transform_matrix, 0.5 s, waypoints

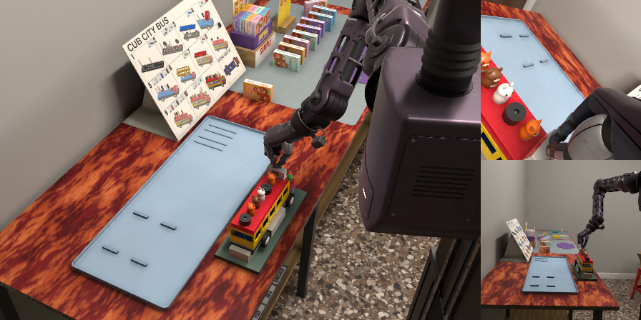R 254 -348 145, 1 0 -100, 99 -11 1, 0, tips 13 33 104, 14 42 105, 5 36 58, -8 35 52, -18 34 47. Base. Camera 244 605 987, 7 -75 -66, -99 -10 0
matrix: 0.105 0.994 0.006 0.254 0.994 -0.105 0.003 -0.348 0.003 0.005 -1.000 0.145; gripper: 0.000; thumb: 0.013 0.033 0.104; index: 0.014 0.042 0.105; middle: 0.005 0.036 0.058; ring: -0.008 0.035 0.052; little: -0.018 0.034 0.047
base: 0.000 0.000 0.000

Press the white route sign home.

matrix: 0.106 0.994 -0.008 0.253 0.994 -0.106 0.000 -0.348 -0.001 -0.008 -1.000 0.130; gripper: 0.001; thumb: 0.014 0.046 0.100; index: 0.016 0.030 0.100; middle: 0.005 0.036 0.055; ring: -0.008 0.034 0.049; little: -0.018 0.034 0.045
